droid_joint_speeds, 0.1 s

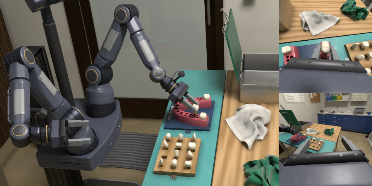R joints 29 -22 -47 115 57 87 58, 249 -425 331, 91 38 -17, 39 -92 7, 110. L joints -15 31 0 119 42 -22 127, 548 86 104, 75 -17 -64, -23 -97 -1, 32. Torso joints 449. Base. Camera 817 -1501 1195, -27 81 -52, 96 24 -12

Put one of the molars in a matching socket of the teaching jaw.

[0.00, 0.00, 0.00, 0.00, 0.00, 0.00, 0.00, 0.00, 0.18, 0.13, 0.14, -0.01, -0.23, -0.12, 0.15, 0.75, 0.000, 0.000, 0.000, 0.00]
